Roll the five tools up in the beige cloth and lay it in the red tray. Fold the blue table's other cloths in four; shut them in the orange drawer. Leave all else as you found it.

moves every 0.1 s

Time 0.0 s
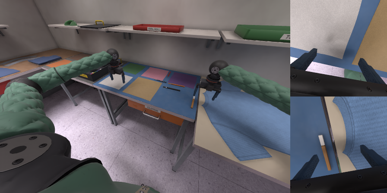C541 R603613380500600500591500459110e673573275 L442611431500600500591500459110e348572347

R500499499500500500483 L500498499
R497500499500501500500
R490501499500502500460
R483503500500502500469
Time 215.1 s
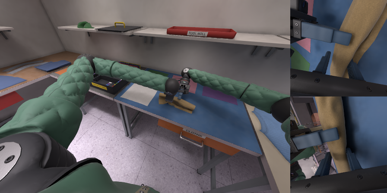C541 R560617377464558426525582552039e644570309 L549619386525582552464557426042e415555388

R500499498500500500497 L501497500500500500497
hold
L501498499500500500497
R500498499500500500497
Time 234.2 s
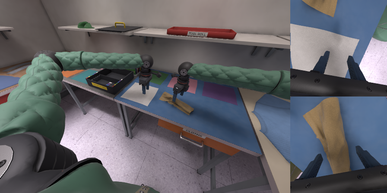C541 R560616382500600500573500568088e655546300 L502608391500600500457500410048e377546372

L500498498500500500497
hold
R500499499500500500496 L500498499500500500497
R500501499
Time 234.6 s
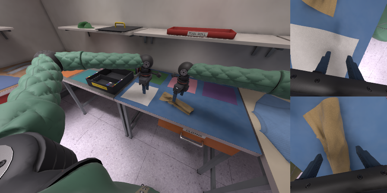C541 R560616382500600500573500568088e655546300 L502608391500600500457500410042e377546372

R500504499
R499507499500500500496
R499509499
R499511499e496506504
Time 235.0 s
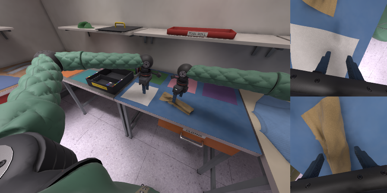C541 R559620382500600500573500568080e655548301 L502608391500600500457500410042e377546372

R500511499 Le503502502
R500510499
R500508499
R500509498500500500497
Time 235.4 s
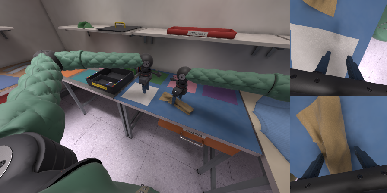C541 R559624382500600500573500568080e655549301 L502608391500600500457500410042e377546372

R500504499
R500501499
R500500498
R500499499501500500496
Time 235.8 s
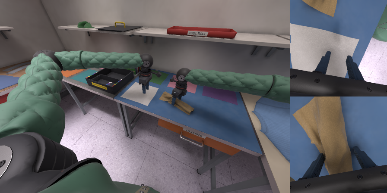C541 R559626382500600500573500568077e654549302 L502607391500600500457500410042e377546372

hold
R501498499500500500496
hold
hold
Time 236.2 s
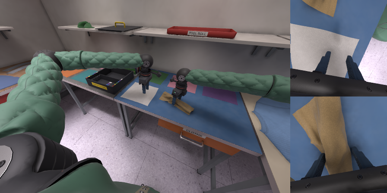C541 R559626382500600500573500568069e655549301 L502607391500600500457500410042e377546372

R500499499500500500496
hold
R500499499500500500496
hold
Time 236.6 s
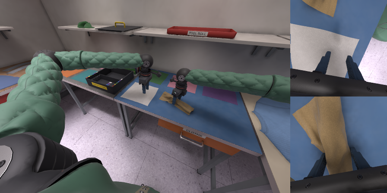C541 R559626382500600500573500568062e654549302 L502607391500600500457500410042e377546372

R500499498501500500496
hold
R501498499500500500496
hold
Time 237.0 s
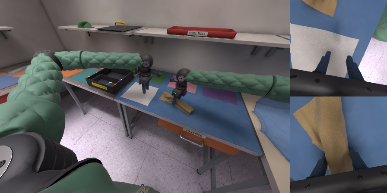C541 R559626382500600500573500568054e655549301 L502607391500600500457500410042e377546372

R500499499500500500496
R500499499
R500499499500500501496
hold
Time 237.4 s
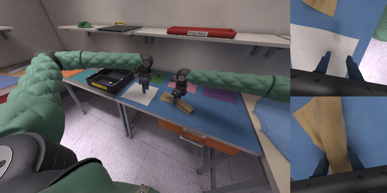C541 R559626382500600500573500568046e655550301 L502607391500600500457500410042e377546372

R500499498500500500496
hold
R500498499500500500496
hold
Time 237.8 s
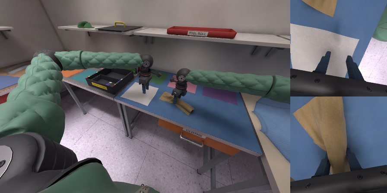C541 R559626382500600500573500568039e655550301 L502607391500600500457500410042e377546372

R501498499500500500496
hold
hold
hold
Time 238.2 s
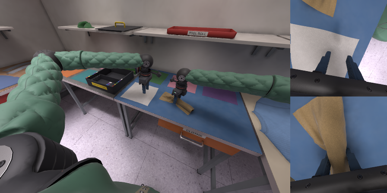C541 R559626382500600500573500568037e655550301 L502607391500600500457500410042e377546372

R500499499501500500496
hold
R500498499500500500500
hold
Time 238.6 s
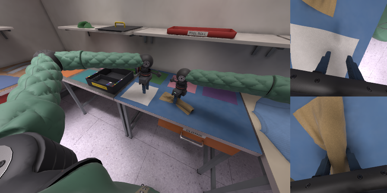C541 R559626382500600500573500568037e655550301 L502607391500600500457500410042e377546372

hold
R500496498
R500492498
R501489499
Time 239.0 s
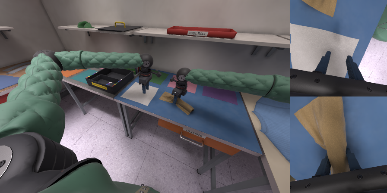C541 R559624382500600500573500568037e655549301 L502607391500600500457500410042e377546372

R501488499
R500487499500498500500
R500487499500495500500
R501487499500492500500
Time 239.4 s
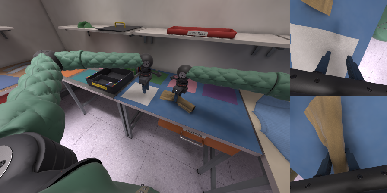C541 R559620382500600500571500570033e655547301 L502607391500600500457500410042e377546372

R501488499500491500496
R500490499500491500500
R500491499500492500500
R500493499500494500496
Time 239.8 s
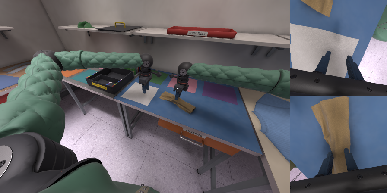C541 R559616382500600500561500579029e655545301 L502607391500600500457500410042e377546372

R501495499500496500500
R501497499500498500496
hold
R500499499500500500496
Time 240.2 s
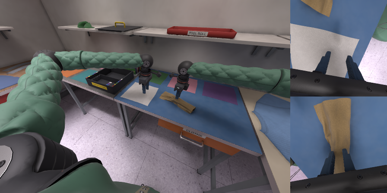C541 R559615382500600500558500581021e655545301 L502607391500600500457500410042e377546372

hold
R500499499500500500496
R501498498
R501498498500500500532
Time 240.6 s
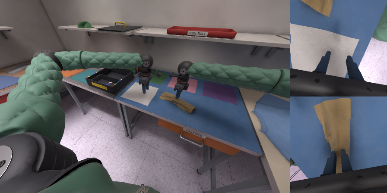C541 R559615382500600499558500581013e655545301 L502607391500600500457500410042e377546372

R501497500501504500500
R501496502501508500540
R501496503500511500540
R501498503500511500535
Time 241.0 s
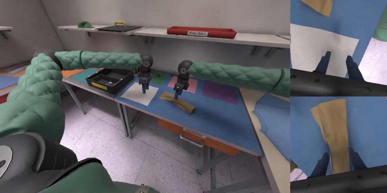C541 R559614383500600500566500575059e655545301 L502607391500600500457500410042e377546372

R501502502500508500500
R500504500
R500506499
R500506498
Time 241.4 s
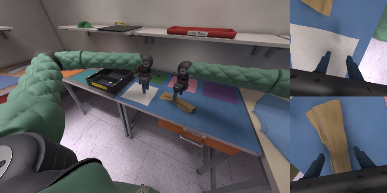C541 R559616384500600500571500570076e654546301 L502607391500600500457500410042e377546372

R501508498
R501510499
R500512499
R500512499e496508504
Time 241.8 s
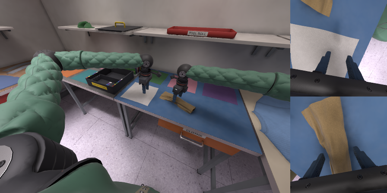C541 R560621383500600500571500570076e654549302 L502607391500600500457500410042e377546372

R500511499e496507502 Le504502503
R500509499e499509504
R500505499e499507504
R501507498e497508503
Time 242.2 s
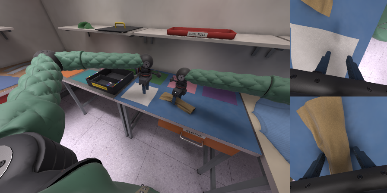C541 R559626383500600500571500570076e654551302 L502608391500600500457500410042e377546372

hold
hold
hold
hold
R500499499501500501488
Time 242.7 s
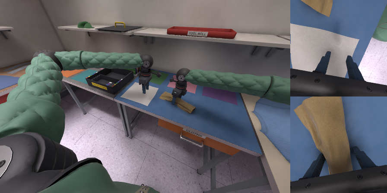C541 R560626383500600500571500570076e654551302 L502608391500600500457500410042e377546372

hold
R500498499500500500500
hold
R500498499500500500488
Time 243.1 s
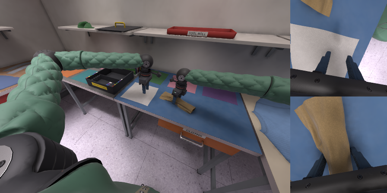C541 R559626383500600500571500570064e654551302 L502608391500600500457500410042e377546372

hold
hold
hold
R501499499500500500490
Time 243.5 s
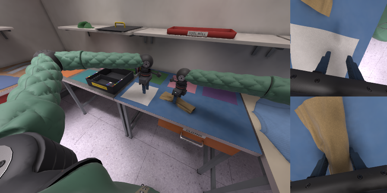C541 R559626383500600500571500570052e654551302 L502608391500600500457500410042e377546372

R500499499500500500490
R500499499500500500490
R500498499500500500490
R501498499500500500490
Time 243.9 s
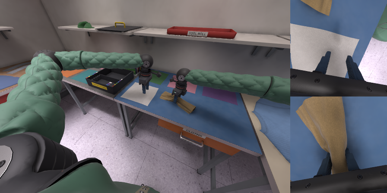C541 R559626383500600500571500570032e654551302 L502608391500600500457500410042e377546372

R501499499501500500490
R501499499501500500490
R500499499500500500490
R500499499500500500490
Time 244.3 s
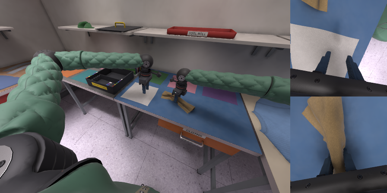C541 R560626384500600500571500570024e654551302 L502608391500600500457500410042e377546372

R500499499500500500490
R500499499500500500490
hold
hold
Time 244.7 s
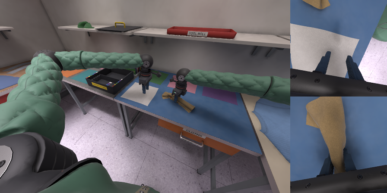C541 R560627384500600500571500570024e654551302 L502608391500600500457500410042e377546372

hold
hold
hold
hold
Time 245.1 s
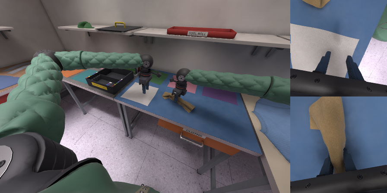C541 R560627384500600500571500570024e654551302 L502608391500600500457500410042e377546372

hold
hold
hold
hold
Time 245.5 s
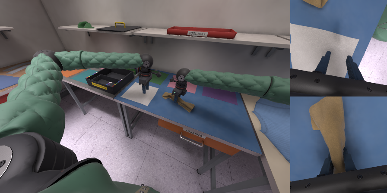C541 R560627384500600500571500570024e654551302 L502608391500600500457500410042e377546372

hold
R500497498 L508499500499499497507
R500495498 L517501502498497494523
R501494499 L526502503497495492500
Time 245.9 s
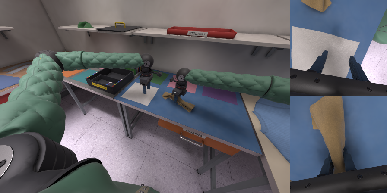C541 R559626383500600500571500570024e654551302 L505608392504600498459500409065e378547373

R501493499 L531503504496494490517
R501492499 L534502505496494488500
R500491499 L534503505496494487513
R500492499 L531502504496494488500
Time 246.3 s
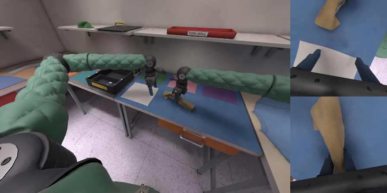C541 R560623383500600500571500570024e654550302 L518610394520598493467500406095e383551375

R500493499 L529502503496494490505e513510508
R500495498 L522500503498496492500
R500496498 L515500502499497494500
L507499500
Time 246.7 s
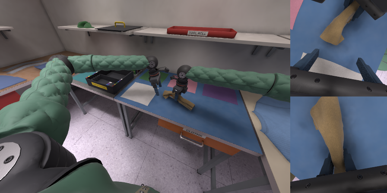C541 R559621383500600500571500570024e654549301 L528611396532594491473500404100e386553377

R500498499
L501498499500500500500
hold
hold
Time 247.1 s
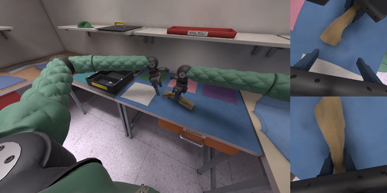C541 R559621383500600500571500570025e654549301 L529611396533594491473500404100e387554377

hold
hold
hold
hold
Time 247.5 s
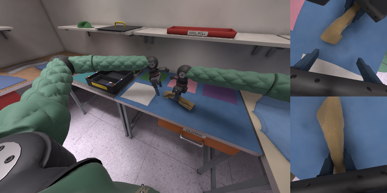C541 R559621383500600500571500570024e654549301 L529611396533594491473500404100e387554377

hold
hold
hold
hold
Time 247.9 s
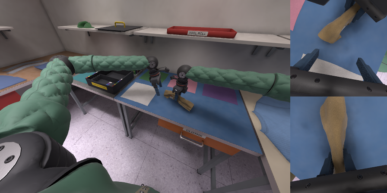C541 R559621383500600500571500570022e654549301 L529611396533594491473500404100e387554377

R500498499500500500490
R500498499500500500490
R500498499500500500490
hold
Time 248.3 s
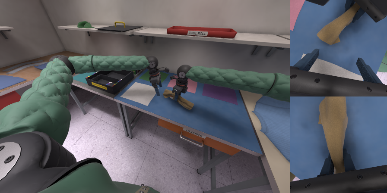C541 R559621383500600500571500570022e654549302 L529611396533594491473500404100e386554377

hold
hold
hold
hold
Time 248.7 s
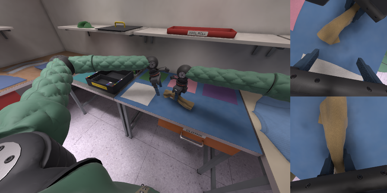C541 R559621383500600500571500570022e654549302 L529611396533594491473500404100e386554377

hold
hold
hold
hold
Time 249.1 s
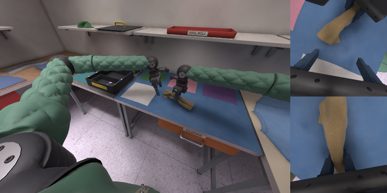C541 R559621383500600500571500570022e654549302 L529611396533594491473500404100e386554377

hold
hold
hold
hold
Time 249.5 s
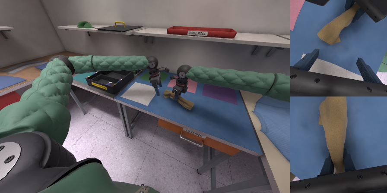C541 R559621383500600500571500570022e654549302 L529611396533594491473500404100e387554377

hold
hold
hold
hold
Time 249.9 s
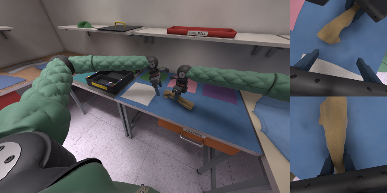C541 R559621383500600500571500570022e654549302 L529611396533594491473500404100e387554377

hold
hold
hold
hold
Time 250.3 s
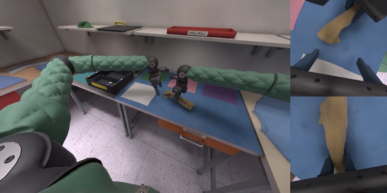C541 R559621383500600500571500570022e654549302 L529611396533594491473500404100e387554377

hold
hold
hold
hold
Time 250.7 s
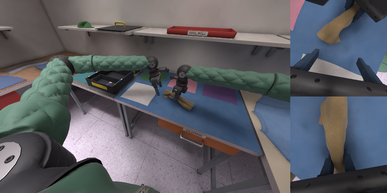C541 R559621383500600500571500570022e654549302 L529611396533594491473500404100e387554377

hold
hold
hold
hold
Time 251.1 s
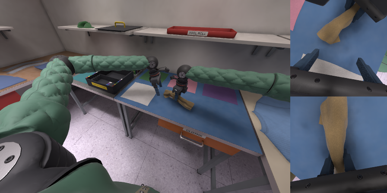C541 R559621383500600500571500570022e654549302 L529611396533594491473500404100e387554377

hold
hold
hold
hold
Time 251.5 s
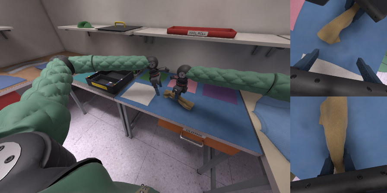C541 R559621383500600500571500570022e654549302 L529611396533594491473500404100e386554377

hold
hold
hold
hold
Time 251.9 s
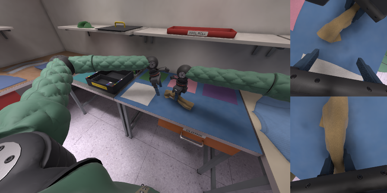C541 R559621383500600500571500570022e654549302 L529611396533594491473500404100e386554377

hold
hold
hold
hold
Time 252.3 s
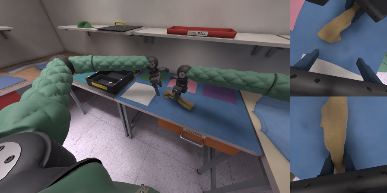C541 R559621383500600500571500570022e654549302 L529611396533594491473500404100e386554377

hold
hold
hold
hold
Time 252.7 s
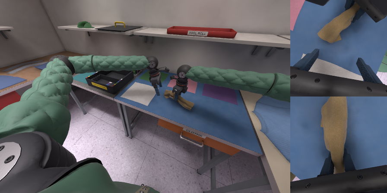C541 R559621383500600500571500570022e654549302 L529611396533594491473500404100e386554377

hold
hold
hold
hold
